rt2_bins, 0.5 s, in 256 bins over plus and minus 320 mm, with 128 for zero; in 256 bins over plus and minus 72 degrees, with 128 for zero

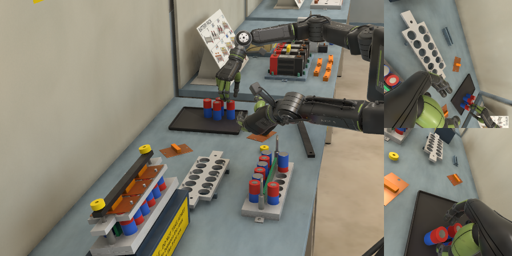R 463 -501 94, 0 0 -100, 76 65 0, 43, tips 15 18 124, 24 76 125, 6 76 125, -10 40 66, -22 39 60. L 528 -6 245, -12 -99 0, -61 7 79, 46, tips 15 -16 124, 23 -77 125, 6 -77 125, -10 -41 65, -21 -39 59. Base. Camera 922 1377 822, -15 -90 -40, -98 18 -4

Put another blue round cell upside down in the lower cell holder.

0 129 127 118 128 128 128 192 128 131 128 128 125 128 128 125 128 128 128 128 128 128 128 128 128 128 128 128 128 133 128 128 128 128 128 128 128 128 128 128 128 128 128 128 128 128 128 128
